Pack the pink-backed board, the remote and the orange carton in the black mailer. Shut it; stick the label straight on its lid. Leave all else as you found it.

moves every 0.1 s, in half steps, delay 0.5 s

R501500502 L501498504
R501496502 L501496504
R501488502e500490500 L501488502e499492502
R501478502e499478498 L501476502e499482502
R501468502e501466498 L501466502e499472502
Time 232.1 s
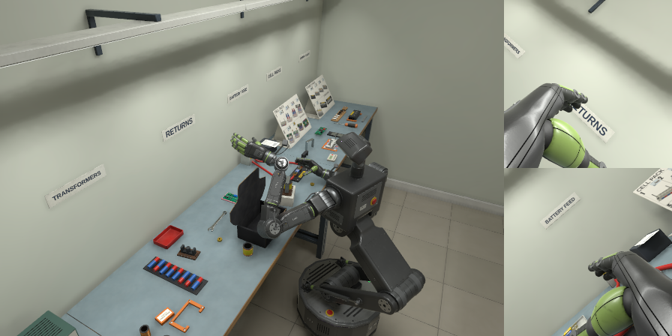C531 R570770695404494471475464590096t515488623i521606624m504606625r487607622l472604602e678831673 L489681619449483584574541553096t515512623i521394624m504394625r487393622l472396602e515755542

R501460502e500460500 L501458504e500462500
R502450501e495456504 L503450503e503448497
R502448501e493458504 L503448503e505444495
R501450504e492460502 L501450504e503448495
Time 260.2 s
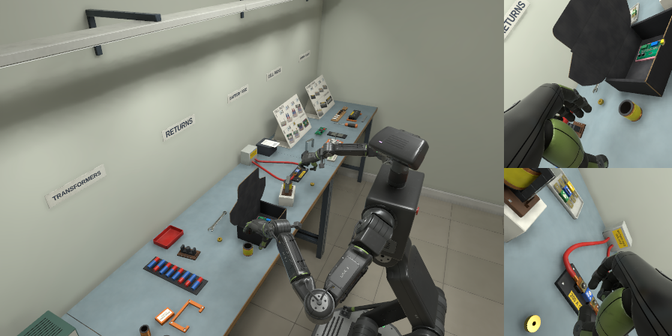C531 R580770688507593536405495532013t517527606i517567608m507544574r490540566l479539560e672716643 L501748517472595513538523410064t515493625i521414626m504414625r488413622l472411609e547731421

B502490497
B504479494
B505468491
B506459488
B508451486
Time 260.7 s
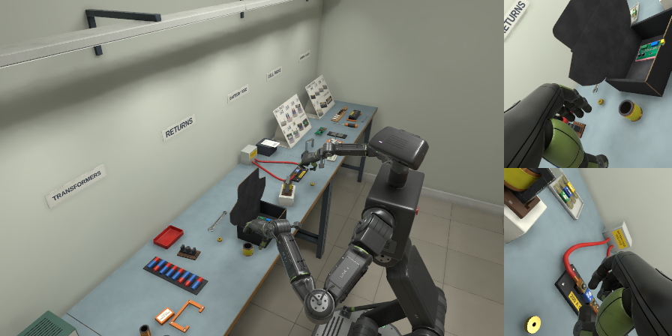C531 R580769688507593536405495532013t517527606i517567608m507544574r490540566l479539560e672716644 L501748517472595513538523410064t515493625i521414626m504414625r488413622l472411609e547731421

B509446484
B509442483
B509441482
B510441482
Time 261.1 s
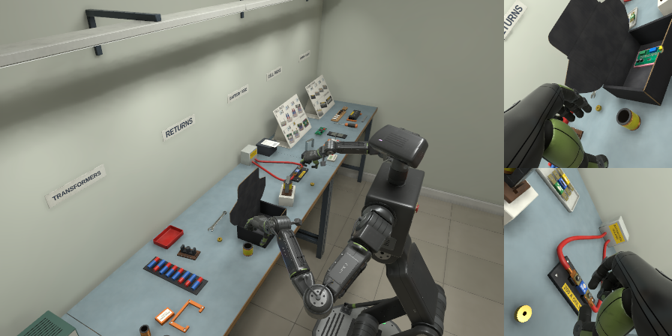C531 R586769698508593536406495534013t517527606i517567608m507544574r490540566l479539560e680716654 L504748529472595514536523410064t515493625i521414626m504414625r488413622l472411609e549731436

B509443483
B508447484
B507454486
B506463489
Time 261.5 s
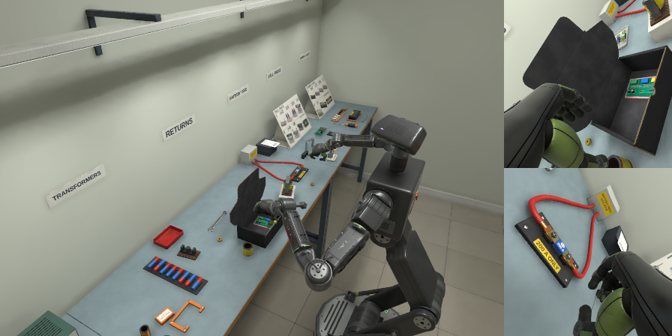C531 R604769723510593536408495538013t517527606i517567608m507544574r490540566l479539560e696716675 L514748558473595515531523408064t515493625i521414626m504414625r488413622l472411609e554731463

B505472492
B503482494
hold
hold
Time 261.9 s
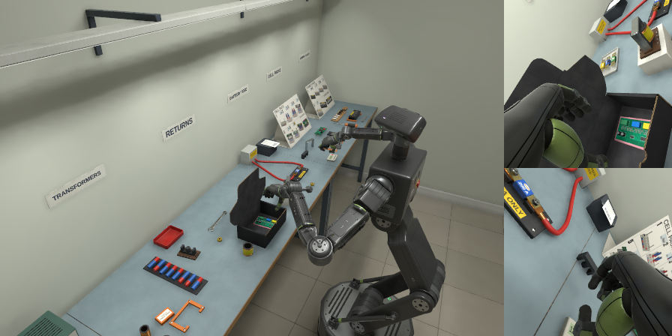C531 R622770745511593535410495543013t517527606i517567608m507544574r490540566l479539560e708716690 L524748584473595515527523407064t515493625i521414626m504414625r488413622l472411609e559731483

hold
hold
hold
hold
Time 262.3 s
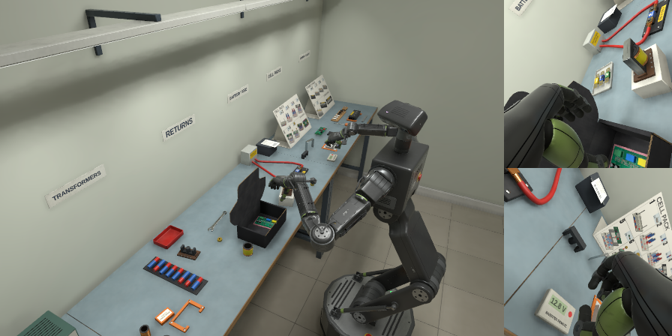C531 R633770758512593535411495545013t517527606i517567608m507544574r490540566l479539560e718716700 L531748600474595516525523406064t515493625i521414626m504414625r488413622l472411609e563731498

hold
hold
hold
hold
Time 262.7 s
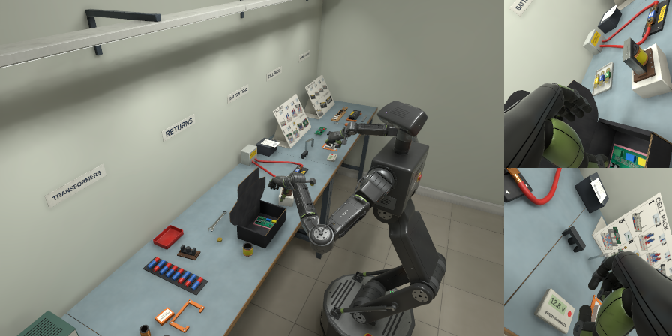C531 R632769757512593535411495545013t517527606i517567608m507544574r490540566l479539560e718716700 L530748599474595517525523406064t515493625i521414626m504414625r488413622l472411609e563731498

Rt501498504i499504505m499500504r500500501
Rt501488514i499516515m499505523r500498512l500499504
Rt500474518i499528516m497528544r498512541l501500525
Rt498467511i504531508m496551542r497546553l497523546
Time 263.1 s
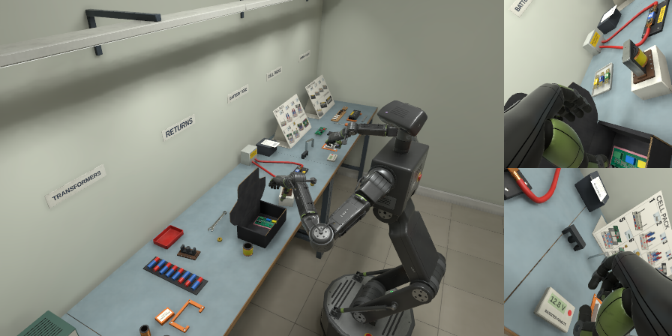C531 R633770757512593535411495545013t517527606i517567608m507544574r490540566l479539560e718716700 L531748600474595517525523406064t515493625i521414626m504414625r488413622l472411609e563731498

Rt499475502i505518501m497551524r497564538l491558538
Rt498488498i504508499m502534506r499552512l493558516
Rt499495499i502504499m502516500r501523499l496539496
Rr501509498l500515494
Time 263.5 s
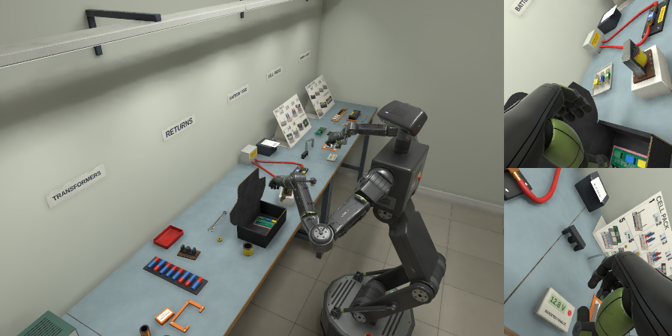C531 R633769757512593535411495545028t518519617i516579621m507545591r490538575l479538563e718716700 L531748599474595517525523406064t515493625i521414626m504414625r488413622l472411609e563731498

Rl500506497
Rm500501500l501503498
hold
R501510504t500511501i500490501m500487500r500488500l500491504
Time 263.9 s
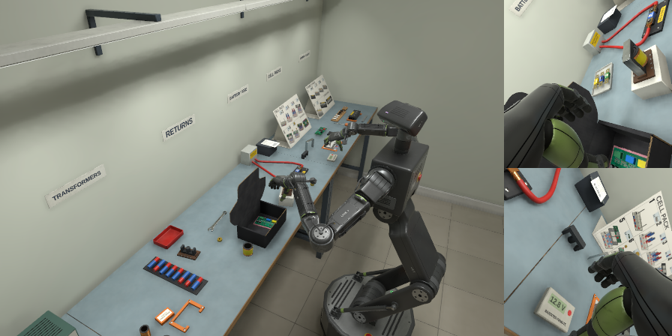C531 R633769757512593535411495545096t516490623i520604625m503602625r487602623l472594607e718716700 L531748599474595517525523406064t515493625i521414626m504414625r488413622l472411609e563731498

R504534513m500487500
R504554522500498500500t500507501i500492501m500495500r500489500l500495503
R505566528t500502500m500499500
R505564528500498500500t500507501i500495501m500497500
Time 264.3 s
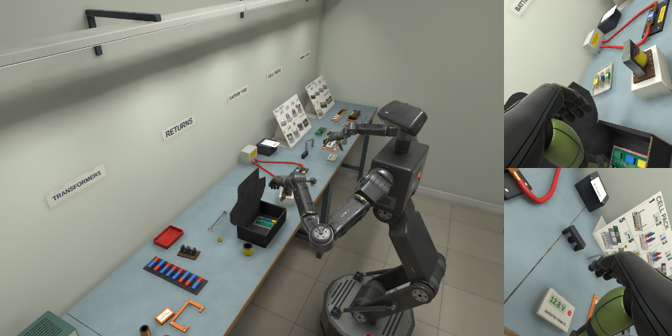C531 R633769757512593535411495545096t515488623i521606624m504606625r488607621l473603603e718716700 L531748599474595517525523406064t515493625i521414626m504414625r488413622l472411609e563731498

R504554522502498499500t500503500i500497500m500497500
R504542515502498499500t500508500i500495500m500498500
R503532512t500498499i500501499 L501498498
R505526511t500498500i500501500
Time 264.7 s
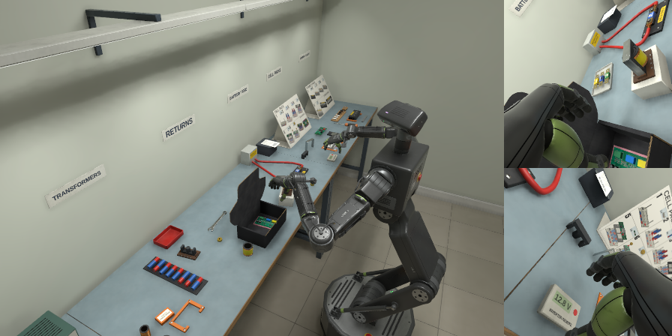C531 R633780762512593535411495544082t515498625i521595625m504596625r488593622l473594608e715720700 L531748599474595517525523406064t515493625i521414626m504414625r488413622l472411609e563731498

R504526507
R504520505t500499500
hold
hold
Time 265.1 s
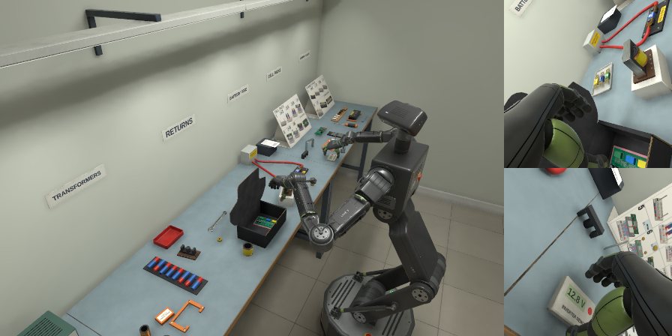C531 R634790766512593535410495543072t515505625i521591625m504593625r488593622l472594607e711724700 L531748599474595517525523406064t515493625i521414626m504414625r488413622l472411609e563731498

hold
Rt502502500
R506506500t501513500i500489500m500488500r499488500l500484502
R506502500
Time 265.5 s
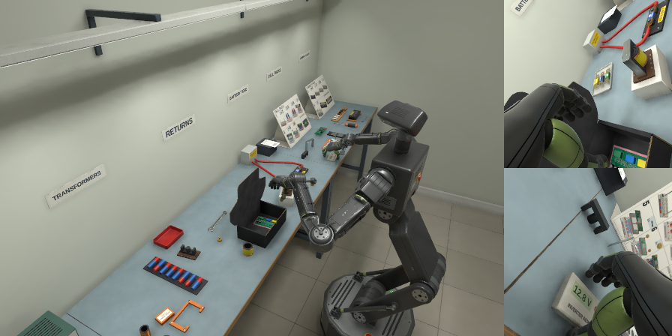C531 R634793767512593535410495543077t514500624i521592626m504592625r488593622l472594607e709726700 L531748599474595517525523406064t515493625i521414626m504414625r488413622l472411609e563731498

R504500501t501514501i500490500m500488500r500488500l500493501
Rt501513501m500495500r500495500l500498500
R500500500t501511500i500495500m500496500r500496500
Rt502503500i500499500m500500499r500496500l500495500
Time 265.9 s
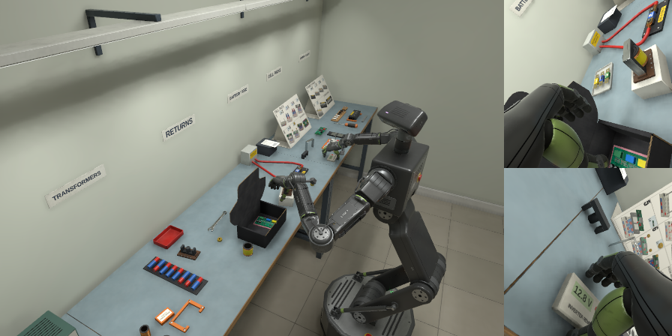C531 R634793767513593535410496544074t514500624i521589626m504589625r488589622l472590608e709726700 L530748599474595517525523406064t515493625i521414626m504414625r488413622l472411609e563731498

Rt502505500i500497500m500499500
Rt502510499i500496499m500498499
Rt502512499i500495499
Rt503515499i500493499m500495500r500496500l500497500
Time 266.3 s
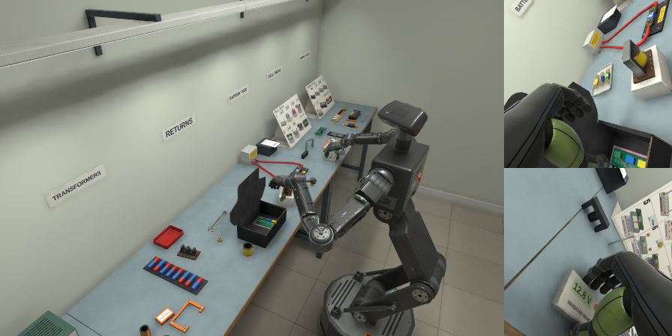C531 R635793767513593535410496543053t513510625i521579626m504578625r487578622l472580609e710726700 L531748599474595517525523406064t515493625i521414626m504414625r488413622l472411609e563731498

Rm500494500l500496500
R499492498i500493499 L501498498499508502500t500510500i500490500m500490500r500490500l500491497
R499480498t503515498i500493499r500498500l500498500 L501500498497520505500
R498462494m500494499 L501500498495534505500
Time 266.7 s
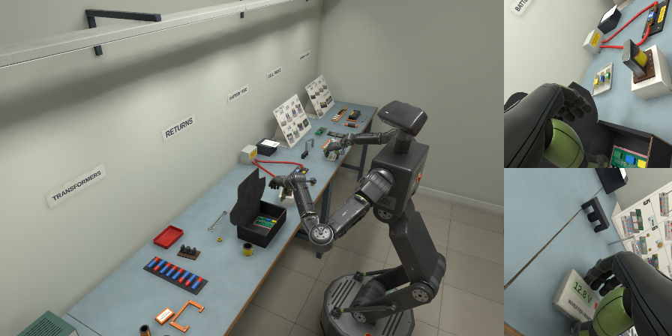C531 R635793768512593535410496543051t513511624i521577625m504577625r487575622l472576609e710726700 L531748599474595517525523406064t515493625i521414626m504414625r488413622l472411609e563731498

R499446488t500514498 L501500496492546508500
R496426478 L500500494492548510500
R491404467 L499502496494546510500
R487398454500490500500 L501502496493538506500
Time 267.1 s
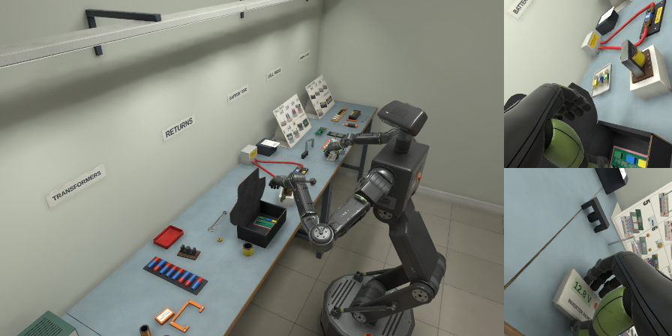C531 R635793768512593535410496543049t515512625i521576625m504576625r487571622l472573609e710726700 L531748599474595517520522405076t514498625i521408626m504408626r488407622l472406607e563731498

R486408442500474500500 L501500498495528505500
R485428430500458500500 L501500498497516503500
R484444419500444500500
R483456415500434500500 L499498498500502500500
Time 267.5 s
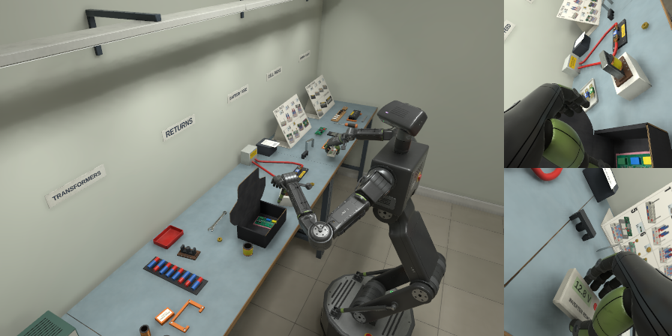C531 R633777764512593536410495543049t515512624i521576625m504576626r487570622l472572609e715720700 L531749599474594521483517403084t514503625i521404626m504404625r488403622l472403606e561729499

R482460414500432500500t499514499
R480462412498432501500
R478462413498432501500
R480462418500436500500
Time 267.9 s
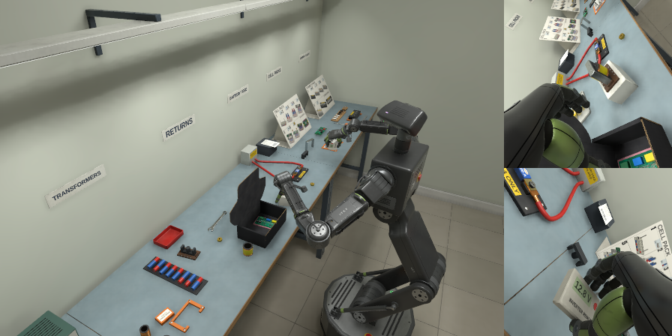C531 R629761749501593538401495516049t515512624i521576625m504576626r487570622l472572609e722712699 L531749599475594522469514406084t514503625i521404626m504404625r488403622l472403606e560729501

R481466424500442500500
R485474438498452501500e478500510
R490480455498464501500e481502507
R495486472500478500500e483502507
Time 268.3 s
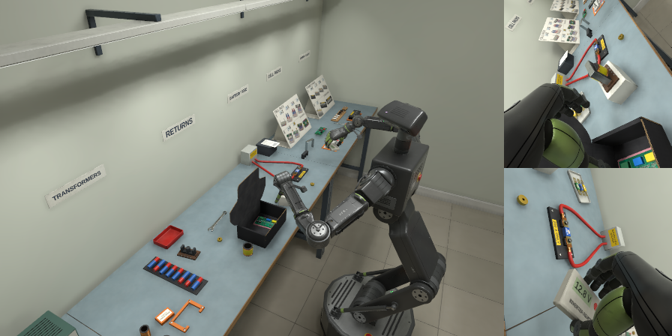C531 R624753731483593534406495467049t513512624i521576625m504576626r487570622l472572609e724710698 L530749599475594522469514406084t514503625i521404626m504404625r488403622l472403606e560730501

R499494488
R501498496498498501500
hold
hold
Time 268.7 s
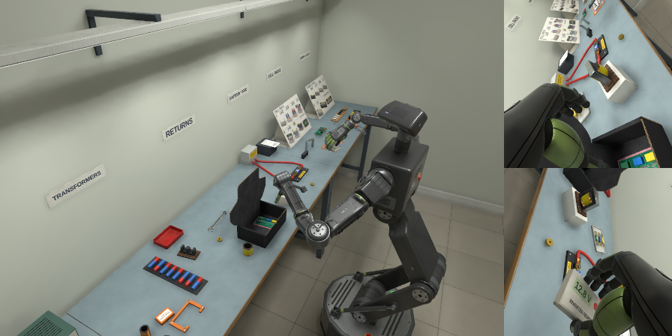C531 R620748718472593526423495436049t513512624i521576625m504576626r487570622l472572609e721711700 L530749599475594522469514406084t514503625i521404626m504404625r488403622l472403606e560730501

hold
hold
R502498499 L503498497
Rt500513499
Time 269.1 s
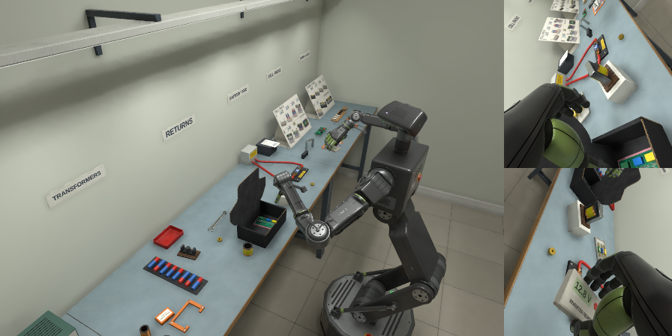C531 R620747716471593524426494433049t513512624i521576625m504576626r487570622l472572609e720711700 L530749599475594522469514406084t514503625i521404626m504404625r488403622l472403606e560730501

R502498499
hold
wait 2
B500503500
B499508500
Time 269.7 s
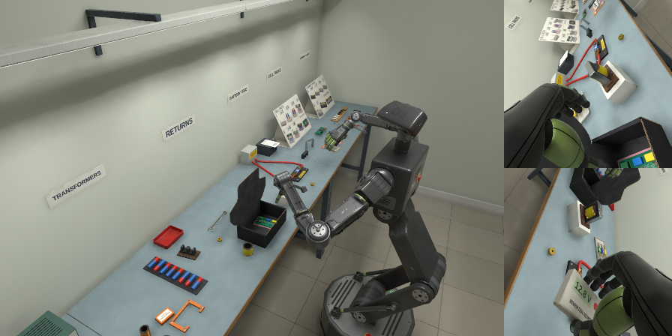C531 R620747716471593524426494433049t513512624i521576625m504576626r487570622l472572609e720711700 L531749599475594522469514406084t514503625i521404626m504404625r488403622l472403606e560730501

L499498496 B499514500
R498494494502500499500 L498498492 B499519500
B499525501
B498530501
B497535501
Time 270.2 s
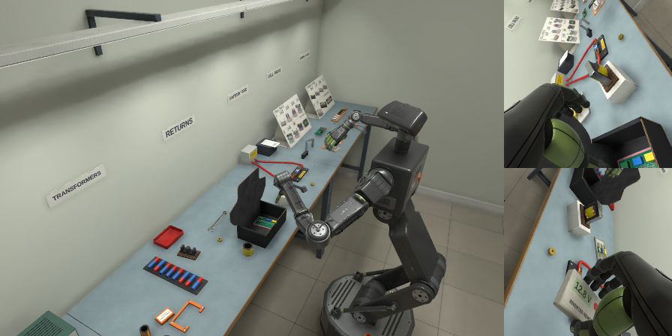C531 R620748716471593524426494433049t513512624i521576625m504576626r487570622l472572609e719711699 L530749598475594522469513406084t514503625i521404626m504404625r488403622l472403606e559730500

R501498496 B497540500
B497545500
B497549501
B496553501
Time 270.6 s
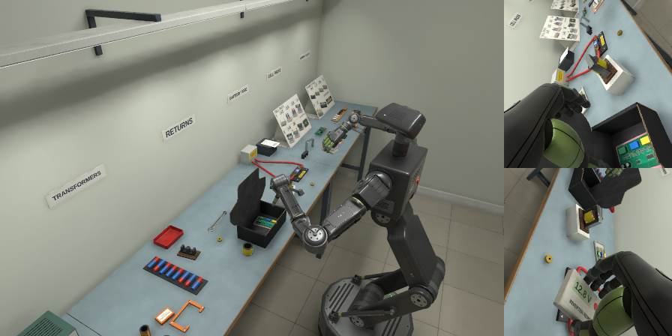C531 R614747709471593524426495433049t513512624i521576625m504576626r487570622l472572609e715711694 L525749591475594522469514406084t514503625i521404626m504404625r488403622l472403606e555729494

B496556501
B496559501
Rt501514499i499493499m501493498 B496562501
B496565501
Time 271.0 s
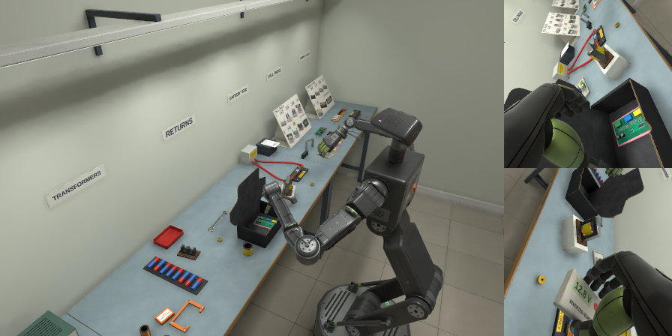C531 R605748694471593524426495433049t513512624i521576625m504576626r487570622l472572609e706711680 L515749576475594522469514406084t514503625i521404626m504404625r488403622l472403606e546730480

B495566501
B495568501
B495569501
B495569501
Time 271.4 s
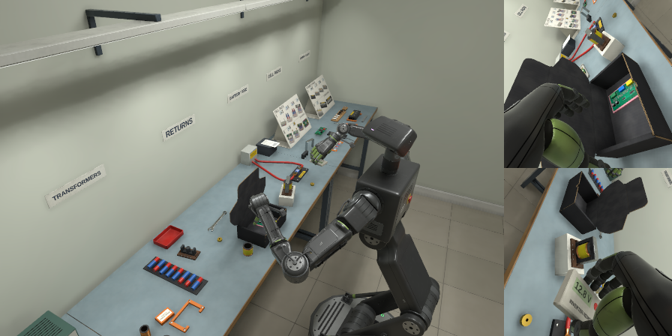C531 R590748673471593524426495432049t513512624i521576625m504576626r487570622l472572609e692711660 L502749555475594522470514406084t514503625i521404626m504404625r488403622l472403606e533730460

B495569501
B496568501
B496567501
B496566501
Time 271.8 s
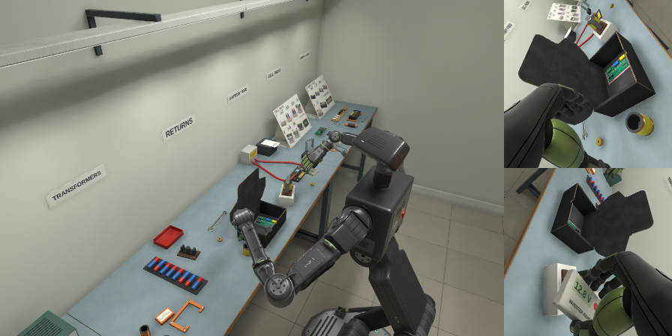C531 R572748645471593524427495432049t513512625i521576625m505576625r487570622l472572609e672711630 L483749527475594522470514406084t514503625i521404626m504404625r488403622l472403606e513730429

B495565501
B495562501
B496559501
B497556501
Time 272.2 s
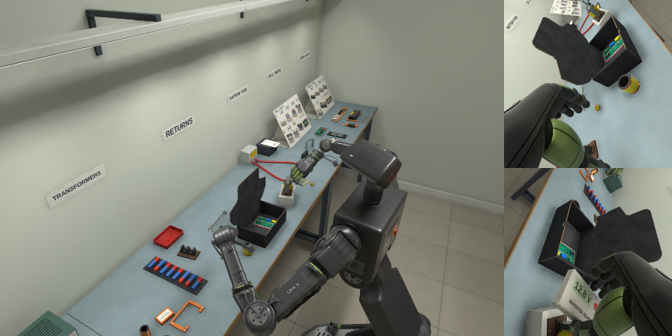C531 R555747620471593524427495432049t513512625i521576625m505576625r487570622l472572609e655711606 L467749502475594522470514406084t514503625i521404626m504404625r488403622l472403606e497730404

B497552501
B496548500
B497544500
B497540500
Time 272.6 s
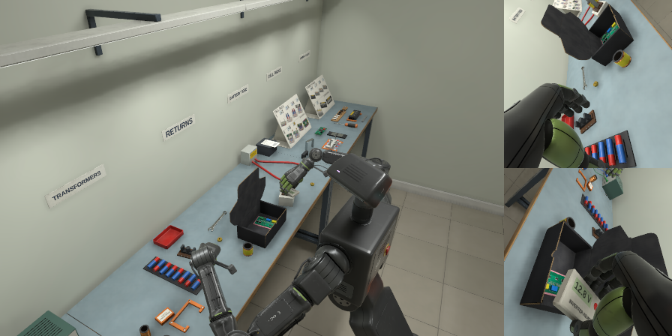C531 R540747597471593524427495432049t513512625i521576625m505576625r487570622l472572609e640711583 L452749478475594522470514405084t514503625i521404626m504404625r488403622l472403606e483730381

B498535501
B498529501
B498524501
B498519500
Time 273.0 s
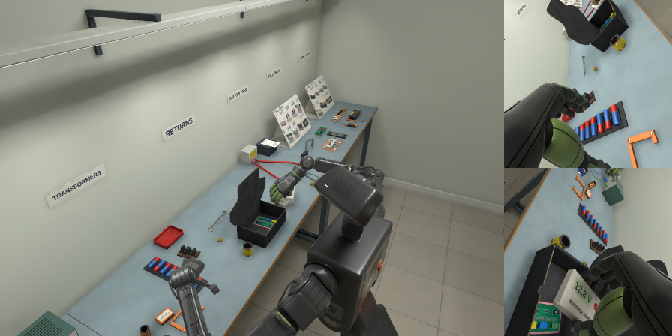C531 R528747580471593524427495432049t513512625i521576625m505576625r487570622l472572609e628711565 L440749461475594522471514405084t514503625i521404626m504404625r488403622l472403606e471730363

B499513500
B500507500
hold
hold
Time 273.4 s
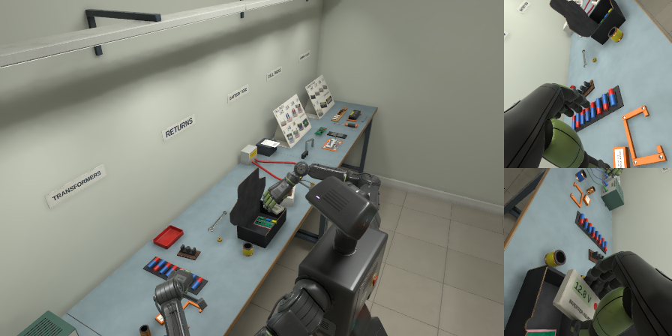C531 R521747569471593524427495432049t513512625i521576625m505576625r487570622l472572609e622711557 L433749450475594522471514405084t514503625i521404626m504404625r488403622l472403606e466730354

hold
hold
hold
L486516502499510502500
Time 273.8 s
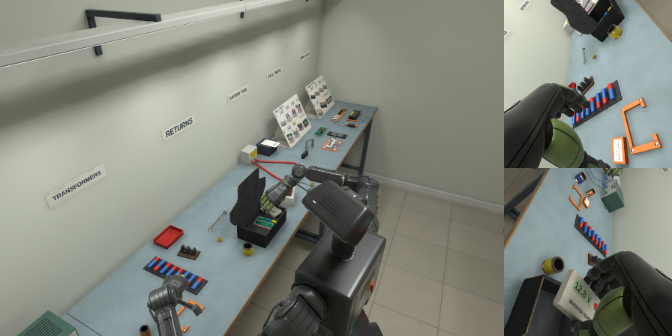C531 R518747565471593524427495432049t513512625i521576625m505576625r487570622l472572609e618711551 L431749446475594522471514405084t514503625i521404626m504404625r488403622l472403606e462730349

L472536510497520505500
L460554519495530505500
L453564523496536507500
L453560523496534507500
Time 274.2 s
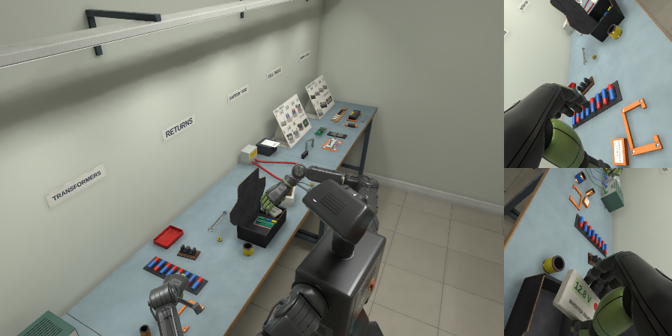C531 R518748566471593524427495432049t513512625i521576625m505576625r487570622l472572609e618711551 L431749446475594521471514405084t514503625i521404626m504404625r488403622l472403606e462730349

L459552517496530507500
L470538512496522507500
L481526507497516505500
L490510503
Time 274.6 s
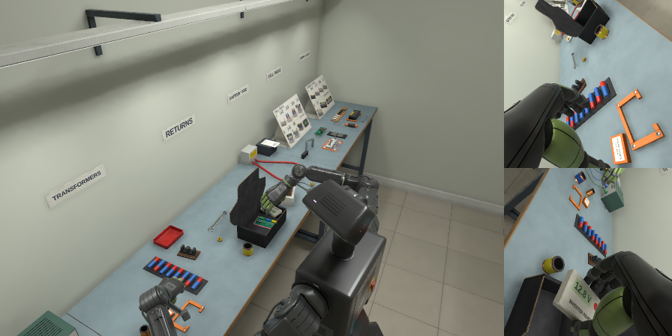C531 R518748566471593524427495432049t513512625i521576625m505576625r487570622l472572609e618711551 L423760450476594524452510413084t514503625i521404626m504404625r488403622l472403606e459736359

hold
hold
hold
L495522505
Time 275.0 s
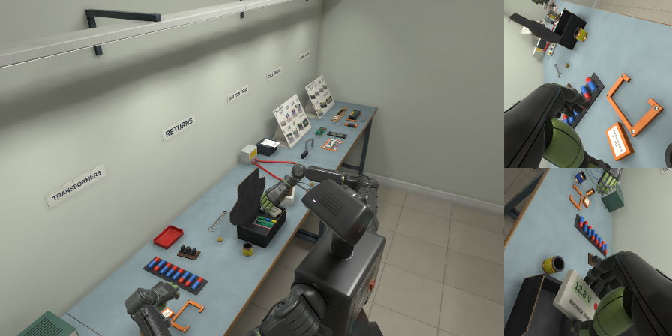C531 R518747566471593524427495431049t513512625i521576625m505576625r487570622l472572609e619711551 L416769454477594526437506423084t514503625i521404626m504404625r488403622l472403606e457738370

L489546511
L488564516
L486564516
L488556516501502502500
L491544511
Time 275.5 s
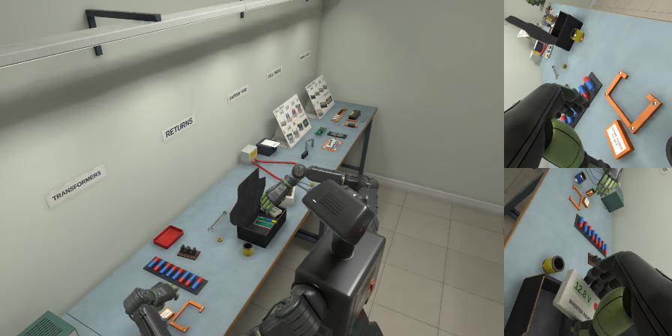C531 R518747566471593524427495432049t513512625i521576625m505576625r487570622l472572609e619711551 L415769454477594526436505423084t514503625i521404626m504404625r488403622l472403606e457739371

L494534508
L493530506
L495526505
L495522504
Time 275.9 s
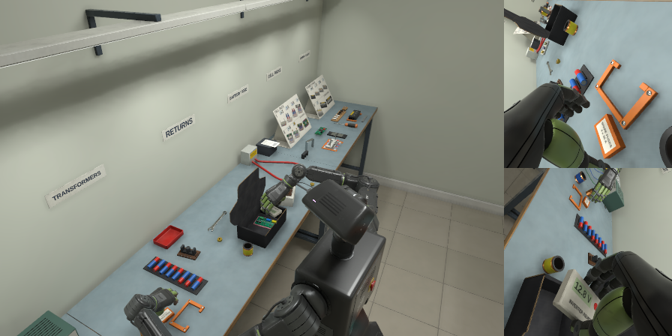C531 R518748566471593524427495432049t513512625i521576625m505576625r487570622l472572609e619711551 L412781457477594526436506423084t514503625i521404626m504404625r488403622l472403606e457742376

L498514501
hold
L497512497499500498500t500498500
L497512497
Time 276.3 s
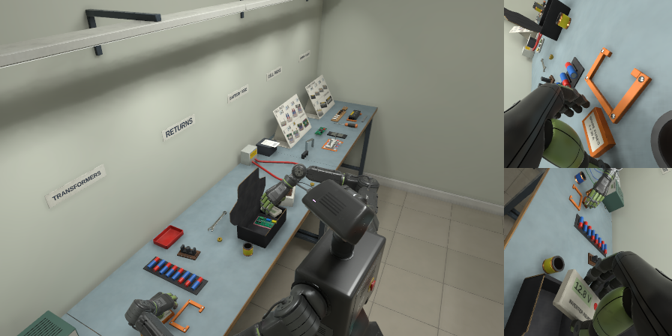C531 R518747566471593524427495432049t513512625i521576625m505576625r487570622l472572609e619711551 L410791460477594526435506424084t514503625i521404626m504404625r488403622l472403606e458745382

Lt501497500
L499510496t500492500i500504500m500506500r500506500l500505502
L499506496t500486500i500510499m500512500r500512500l500511503
L499500496t500485501i500510500m500512500r500512500l500511502
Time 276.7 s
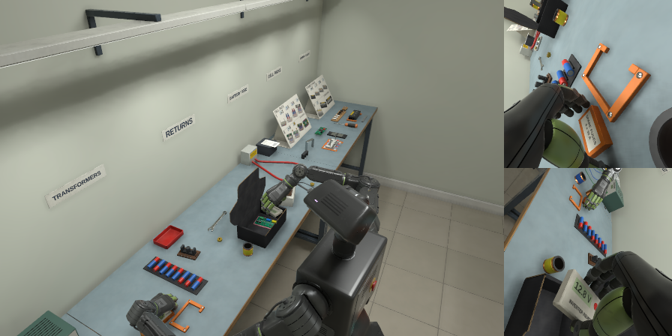C531 R519747566471593524427495432049t513512625i521576625m505576625r487570622l472572609e618711551 L410792461476594526436504424086t515505624i521404626m504404625r488403622l472403606e458745383

Lt500485501i500512500m500506500r500510500l500504500
L502500499t501493500i500505500m500505500r500505500l500501499
Li500504500m500504500l500502500
Lt501495500i500503500r500501500
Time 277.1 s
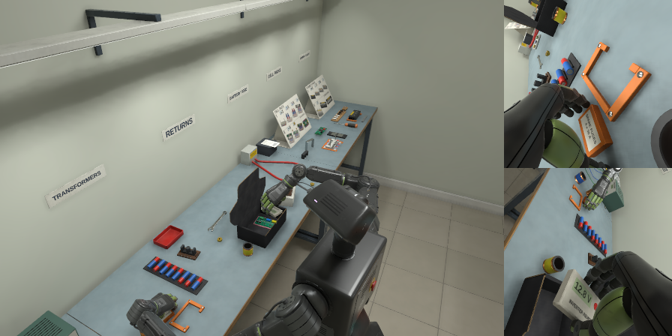C531 R519748566471593524427495431049t513512625i521576625m505576625r487570622l472572609e618711551 L410792461475594525436503423082t515504624i521406626m504407625r488407622l472407608e458745383

Lt501493501
Lt501495501i500501500r500505500l500505500
Lt502490500i500503499m500502499
Lt502485499i500506499m500504499
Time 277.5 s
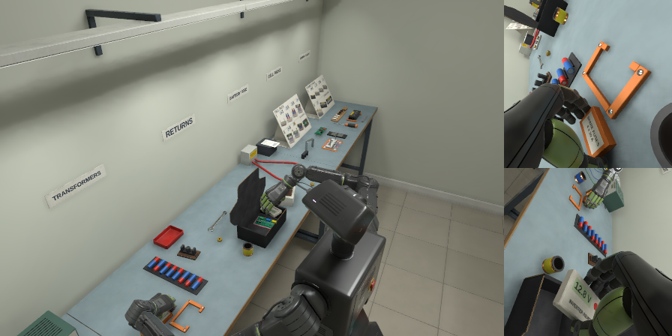C531 R518748566471593524427495431049t513512625i521576625m505576625r487570622l472572609e618711551 L409792461476594525436504423063t514494624i521417625m504417625r488418622l473415609e458745383

R500502500500498500500 L501500498t502484499
R491520511500488500500 L504488499t502484499i500506500m500504500r500501500l500501500
R482538524500478500500 L504474499i500507500m500505500r500502500l500502500
R476554534500470500500 L505456495502500499500m500506499
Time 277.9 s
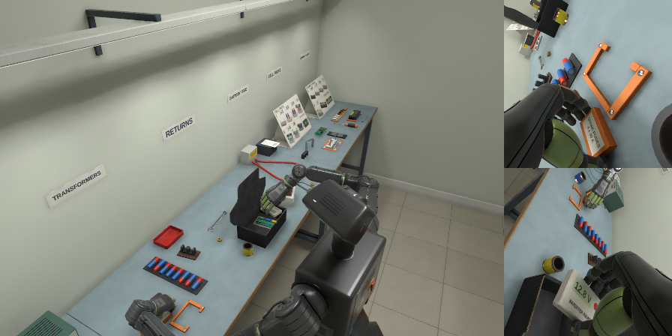C531 R518747566471593524427495432049t513512625i521576625m505576625r487570622l472572609e619711551 L409792461476594525436504424060t514494624i521419625m504419625r488423622l473421609e458745383

R477558535502468499500 L509442489t501487499i500509499
R480548526502472499500 L518420483e492474463
R486530516500480500500 L529400477502498499500
R493512506500490500500 L555400483502490499500
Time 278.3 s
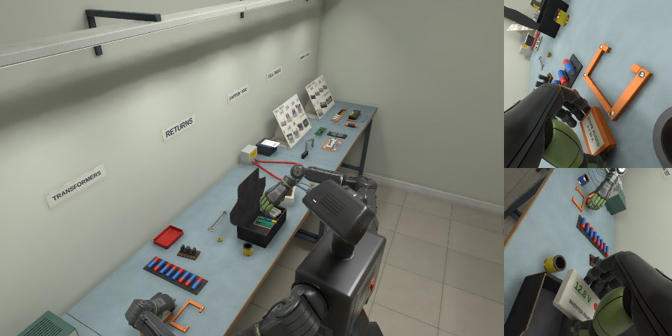C531 R517751567470593522432495427049t513512625i521576625m505576625r487570622l472572609e617712552 L410790461477594526435505424057t514491624i521419625m504419625r488424622l473422609e458744383

R498502501 L579416493501482498500
L590442502499478498500
L589462507499476498500
L573480509501480498500
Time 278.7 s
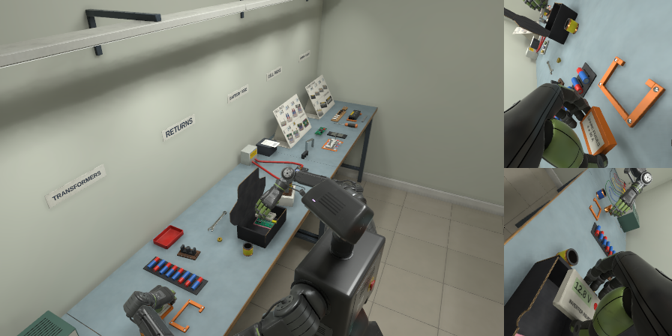C531 R512763574466593514450494414049t513512625i521576625m505576625r487570622l472572609e602720554 L413773458476594526436505423057t515491624i521419625m504420625r488425622l473423609e456739374

L549488505502486499500
L525492501t500486499
L510496499499498498500
hold
